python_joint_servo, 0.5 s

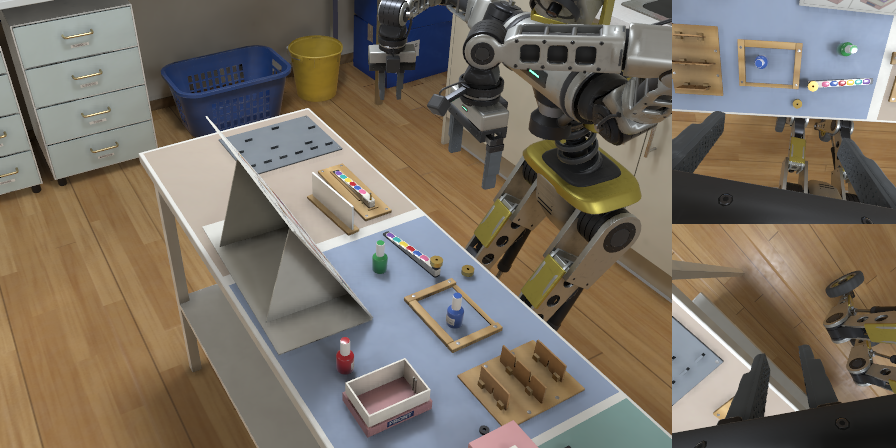R joints 109 95 -104 138 -87 95 -29, 269 -339 127, 0 0 -100, -95 31 0, 30. L joints -19 137 36 107 -46 85 -143, 376 254 302, 0 0 -100, 0 -100 0, 110. Torso joints 368. Base. Camera 921 1144 950, -26 -75 -61, -94 33 -1
right.servo_j([1.903, 1.652, -1.807, 2.402, -1.516, 1.657, -0.504])
right.gripper.move(0.030)
left.servo_j([-0.334, 2.387, 0.623, 1.866, -0.804, 1.478, -2.488])
left.gripper.move(0.110)
torso.move(0.368)
base.move(0.000, 0.000, 0.000)

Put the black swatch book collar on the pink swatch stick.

right.servo_j([1.902, 1.646, -1.807, 2.401, -1.516, 1.656, -0.499])
left.servo_j([-0.330, 2.382, 0.621, 1.869, -0.806, 1.479, -2.488])
base.move(0.000, 0.000, -0.049)
